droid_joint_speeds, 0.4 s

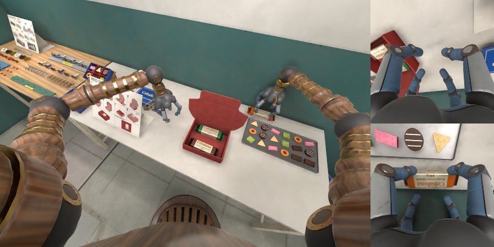R joints 49 74 -92 58 78 -80 -15, 804 -496 932, -1 1 -100, 90 43 0, 108, tips 0 -64 179, 63 0 179, 0 64 179, -60 -5 179. L joints 48 72 -94 108 75 -85 -28, 642 154 1006, 0 -14 -99, -3 99 -14, 70, tips 0 45 179, 45 0 179, 0 -44 179, -44 0 179. Torso joints 450. Base. Head 5 55. Camera 110 6 1683, 57 5 -82, 9 -100 0

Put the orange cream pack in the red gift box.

[-0.07, -0.03, 0.00, -0.15, -0.01, 0.02, -0.08, 0.45, 0.000, 0.000, 0.000, 0.000, 0.000, 0.000, 0.000, 0.000, 0.000, -0.005, 0.001, 0.000, -0.01, 0.00, 0.00, -0.02, 0.00, 0.00, -0.01, 0.64, 0.000, 0.000, 0.000, 0.000, 0.000, 0.000, 0.000, 0.000, 0.000, 0.000, 0.000, 0.000, 0.000, -0.001, 0.000, -0.001, 0.00, 0.00]
